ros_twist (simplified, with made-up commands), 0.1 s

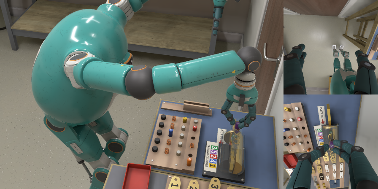R 604 -303 157, 4 -1 -100, 100 -3 4, 9, tips 0 -13 145, 12 14 147, -12 12 146. L 495 223 203, 0 0 -100, 0 -100 0, 126, tips 0 75 145, 12 -74 147, -12 -74 147. Base. Camera 492 -1180 974, -17 74 -65, 98 22 0

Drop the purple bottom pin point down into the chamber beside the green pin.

right_twist: {linear: {x: 0.000, y: 0.000, z: 0.000}, angular: {x: 0.00, y: 0.00, z: 0.00}}
right_gripper: {position: 0.012}
right_thumb: {thumb_x: 0.000, thumb_y: 0.000, thumb_z: 0.000}
right_index: {index_x: 0.000, index_y: 0.000, index_z: 0.000}
right_middle: {middle_x: 0.000, middle_y: 0.012, middle_z: -0.001}
left_twist: {linear: {x: 0.000, y: 0.000, z: 0.000}, angular: {x: 0.00, y: 0.00, z: 0.00}}
left_gripper: {position: 0.126}
left_thumb: {thumb_x: 0.000, thumb_y: 0.000, thumb_z: 0.000}
left_index: {index_x: 0.000, index_y: 0.000, index_z: 0.000}
left_middle: {middle_x: 0.000, middle_y: 0.000, middle_z: 0.000}
cmd_vel: {linear: {x: 0.000, y: 0.000}, angular: {z: 0.00}}
